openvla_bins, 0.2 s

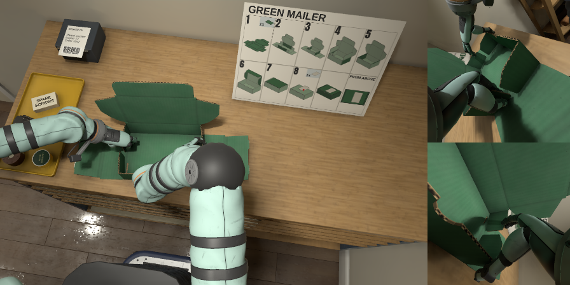R -47 58 932, 50 32 81, 21 -95 24, 81, tips 14 -17 99, 18 97 100, 3 98 100. L -261 10 986, 0 22 98, -100 -3 1, 0, tips 12 -33 104, 17 -41 105, 2 -43 104. Base. Camera 950, 0 -35 -94

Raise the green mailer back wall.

128 128 128 128 128 128 255 128 128 128 128 128 128 128 128 128 128 128 128 128 128 128 0 128 128 128 128 128 127 128 128 128 128 128 128
